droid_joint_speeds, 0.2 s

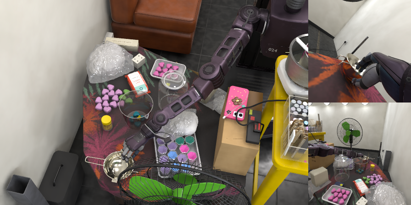R joints 79 16 112 32 -36 -10 -68, 686 -531 430, 39 -30 -87, 69 -53 50, 25, tips 13 20 104, 20 58 105, 5 58 105, -8 34 56, -18 32 50. Torso joints 173. Camera 1277 -303 1719, -56 -12 -82, -22 98 0

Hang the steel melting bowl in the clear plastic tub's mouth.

[-0.05, 0.03, -0.01, -0.08, 0.02, 0.04, 0.02, 0.69, 0.000, 0.000, 0.000, 0.000, 0.000, 0.000, 0.000, 0.000, 0.000, 0.000, 0.000, 0.000, 0.000, 0.000, 0.000, 0.000]
